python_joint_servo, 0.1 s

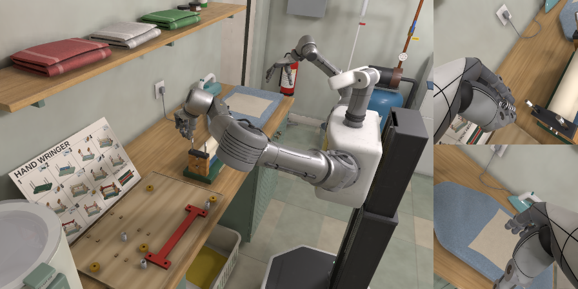R joints -15 83 55 127 91 -94 29, 412 -534 1106, 0 0 -100, 100 0 0, 104, tips 9 -10 133, 25 112 135, 7 113 135, -11 113 131. L joints 114 70 -98 117 90 -44 40, 641 131 1090, 4 -3 -100, -80 59 -5, 8, tips 17 -39 134, 25 -64 135, 6 -62 135, -12 -47 60. Torso joints 624. Base. Camera 164 1111 1747, 28 -79 -54, -93 -35 3
right.servo_j([-0.260, 1.445, 0.961, 2.224, 1.592, -1.641, 0.500])
right.gripper.move(0.104)
right.move_thumb(0.009, -0.010, 0.133)
right.move_index(0.025, 0.112, 0.135)
right.move_middle(0.007, 0.113, 0.135)
right.move_ring(-0.011, 0.113, 0.131)
left.servo_j([1.986, 1.219, -1.714, 2.050, 1.575, -0.763, 0.702])
left.gripper.move(0.008)
left.move_thumb(0.017, -0.039, 0.134)
left.move_index(0.025, -0.064, 0.135)
left.move_middle(0.006, -0.062, 0.135)
left.move_ring(-0.012, -0.047, 0.060)
torso.move(0.624)
base.move(0.000, 0.000, 0.000)

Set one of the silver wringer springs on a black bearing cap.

right.servo_j([-0.260, 1.447, 0.961, 2.226, 1.593, -1.641, 0.503])
left.servo_j([1.990, 1.177, -1.716, 2.080, 1.481, -0.770, 0.851])
left.gripper.move(0.000)
left.move_thumb(0.016, -0.053, 0.129)
left.move_index(0.024, -0.056, 0.132)
left.move_middle(0.006, -0.057, 0.133)
left.move_ring(-0.011, -0.046, 0.060)
